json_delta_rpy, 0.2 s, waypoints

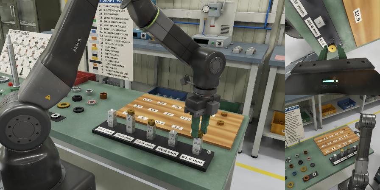R 418 -341 82, 0 1 -100, 92 -38 0, 32. Base. Camera -263 -513 468, 81 45 -37, 50 -87 2

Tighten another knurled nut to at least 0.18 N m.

{"arm": {"position": {"x": 0.1, "y": 0.0, "z": 0.1}, "rotation": {"roll": 0.0, "pitch": 0.2, "yaw": 0.3}, "grip": 0.00}}
